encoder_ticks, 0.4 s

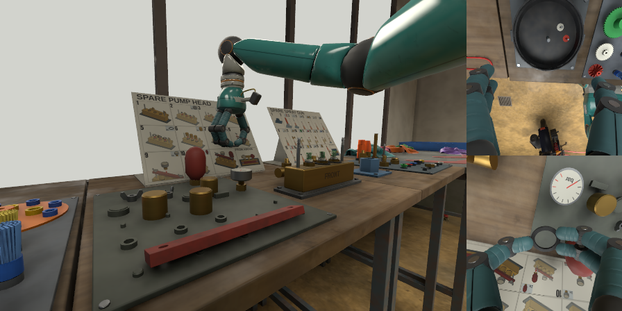R joints 101 74 -47 80 87 -106 -77, 594 -345 97, 1 0 -100, -30 95 0, 27, tips 0 -22 130, 12 22 130, -12 22 131. L joints 64 130 -28 101 -56 90 -81, 400 484 192, 0 0 -100, 0 -100 0, 126, tips 0 75 145, 12 -74 147, -12 -74 147. Torso joints 309. Base. Head -34 6. Camera 162 -52 128, 82 -56 -10, -57 -82 0
3201,2884,1512,2960,3041,841,1168,27,0,-22,130,12,22,130,-12,22,131,2777,3523,1724,3198,1411,3076,1131,126,0,75,145,12,-74,147,-12,-74,147,309,0,0,2048,1656,2114

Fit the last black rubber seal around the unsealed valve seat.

3179,3020,1524,3054,3122,840,1603,25,0,-21,129,12,21,130,-12,21,130,2779,3525,1727,3195,1413,3080,1130,126,0,75,145,12,-74,147,-12,-74,147,306,0,0,2048,1656,2114
